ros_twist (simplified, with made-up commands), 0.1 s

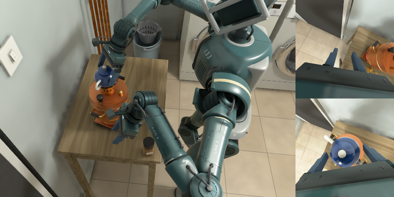R 504 118 323, 33 31 -89, 69 -73 0, 110. L 375 364 294, 46 19 -87, 38 -93 -1, 44. Base. Camera 160 772 1074, 15 -60 -79, -96 -26 2

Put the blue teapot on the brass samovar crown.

right_twist: {linear: {x: -0.050, y: -0.040, z: 0.179}, angular: {x: 0.00, y: 0.00, z: 0.00}}
right_gripper: {position: 0.110}
left_twist: {linear: {x: 0.000, y: 0.000, z: 0.000}, angular: {x: 0.00, y: 0.00, z: 0.00}}
left_gripper: {position: 0.044}
cmd_vel: {linear: {x: 0.000, y: 0.000}, angular: {z: 0.00}}
